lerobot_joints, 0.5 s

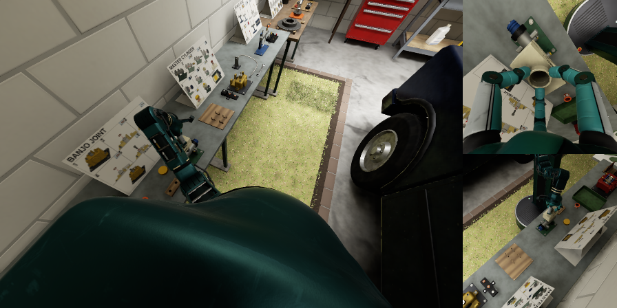R joints -64 34 94 -28 -98 -145, 342 424 200, 0 0 -100, -95 -30 0, 36, tips 0 -27 152, 22 13 151, -23 13 152. Torso joints 774. Base. Camera 90 29 801, 44 21 -87, 43 -90 0
{"j1.pos": -64.1, "j2.pos": 34.2, "j3.pos": 94.2, "j4.pos": -28.1, "j5.pos": -97.7, "j6.pos": -145.0, "grip.pos": 24, "thumb_x.pos": 0.0, "thumb_y.pos": -26.8, "thumb_z.pos": 151.6, "index_x.pos": 22.3, "index_y.pos": 12.9, "index_z.pos": 151.4, "middle_x.pos": -22.5, "middle_y.pos": 13.0, "middle_z.pos": 151.7, "t1.pos": 774.4, "forward.pos": 0.0, "left.pos": 0.0, "turn_left.pos": 0.0}

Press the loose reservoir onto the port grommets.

{"j1.pos": -64.3, "j2.pos": 33.6, "j3.pos": 93.9, "j4.pos": -28.3, "j5.pos": -96.7, "j6.pos": -144.4, "grip.pos": 14, "thumb_x.pos": 0.0, "thumb_y.pos": -12.5, "thumb_z.pos": 146.1, "index_x.pos": 5.1, "index_y.pos": 2.4, "index_z.pos": 143.1, "middle_x.pos": -4.3, "middle_y.pos": 2.4, "middle_z.pos": 142.4, "t1.pos": 774.4, "forward.pos": -0.1, "left.pos": 0.0, "turn_left.pos": 0.0}
